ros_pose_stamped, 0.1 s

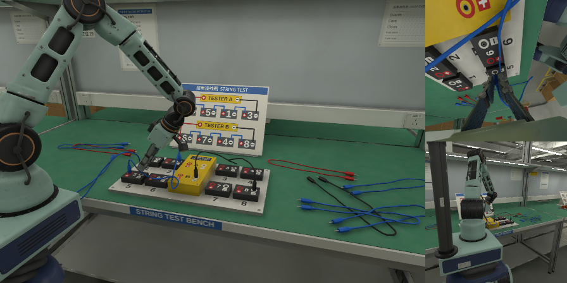R 382 -94 926, -7 58 -81, -99 -11 0, 12. Base. Camera -326 -640 1357, 86 35 -37, 37 -93 -1
pose: {position: {x: 0.3816, y: -0.0940, z: 0.9264}, orientation: {x: -0.710, y: 0.635, z: 0.228, w: 0.202}}
gripper: {position: 0.0119}
base: {forward: 0.0000, left: 0.0000, turn_left: 0.000}

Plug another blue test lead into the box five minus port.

pose: {position: {x: 0.3817, y: -0.0941, z: 0.9242}, orientation: {x: -0.710, y: 0.635, z: 0.227, w: 0.201}}
gripper: {position: 0.0001}
base: {forward: -0.0001, left: -0.0001, turn_left: 0.000}
